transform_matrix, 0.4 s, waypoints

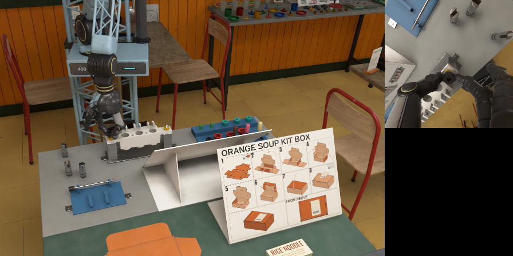R 533 83 927, 0 1 -100, -64 -77 -1, 22, tips 0 -24 175, 30 95 176, 0 22 177, -30 96 176. Base. Camera 1815 248 1786, -83 10 -55, 9 99 3
matrix: 0.769 -0.640 0.002 0.533 -0.640 -0.769 0.010 0.083 -0.005 -0.009 -1.000 0.927; gripper: 0.022; thumb: 0.000 -0.024 0.175; index: 0.030 0.095 0.176; middle: 0.000 0.022 0.177; ring: -0.030 0.096 0.176
base: 0.000 0.000 0.000

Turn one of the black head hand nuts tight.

matrix: 0.530 -0.848 -0.002 0.533 -0.848 -0.530 0.002 0.082 -0.003 0.001 -1.000 0.927; gripper: 0.007; thumb: 0.000 -0.009 0.170; index: 0.030 0.094 0.176; middle: 0.000 0.000 0.169; ring: -0.030 0.095 0.177
